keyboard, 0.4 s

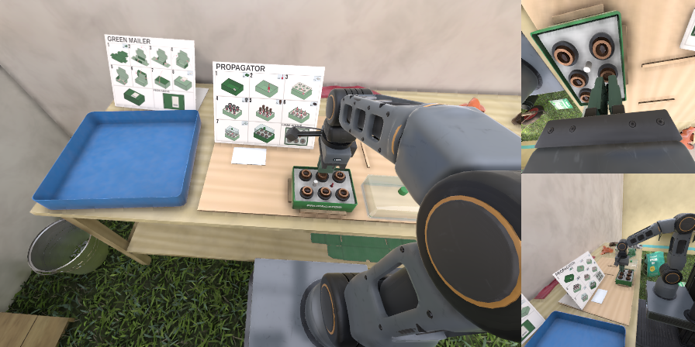R 172 459 357, 1 100 0, 6 0 100, 6. Base. Camera 553, 0 81 59, 100 0 0

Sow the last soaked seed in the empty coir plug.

> f10
